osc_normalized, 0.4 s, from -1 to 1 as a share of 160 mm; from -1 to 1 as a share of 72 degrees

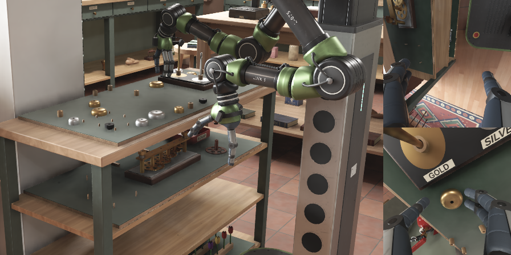R 675 -214 67, 1 6 -100, -89 46 2, 63, tips 0 -41 145, 12 39 147, -12 39 146. L 176 216 -8, 39 -2 -92, -92 5 -39, 126, tips 0 75 145, 12 -74 147, -12 -74 147. Base. Camera -638 1573 565, 52 -80 -31, -83 -55 3

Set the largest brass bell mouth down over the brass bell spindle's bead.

[0.012, 0.085, -0.038, -0.017, 0.008, -0.004, -0.01, 0.000, 0.000, 0.000, 0.000, 0.000, 0.000, 0.000, 0.000, 0.000, 0.000, 0.002, -0.001, 0.000, 0.000, 0.000, -1.00, 0.000, 0.000, 0.000, 0.000, 0.000, 0.000, 0.000, 0.000, 0.000, 0.000, 0.000, 0.000]
